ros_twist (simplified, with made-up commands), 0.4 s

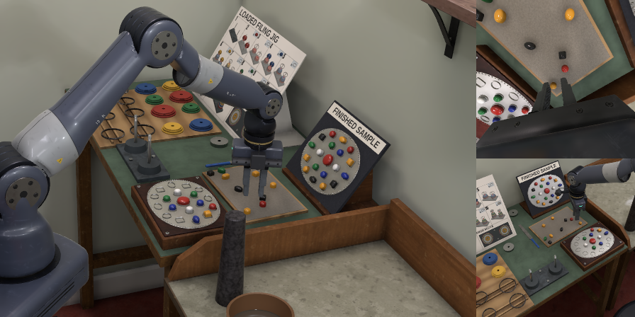R 545 -293 60, -1 1 -100, 42 -91 -1, 23. Camera -943 -818 972, 83 32 -47, 39 -92 7

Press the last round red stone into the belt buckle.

twist: {linear: {x: 0.052, y: -0.039, z: -0.045}, angular: {x: 0.01, y: 0.01, z: -0.33}}
gripper: {position: 0.023}
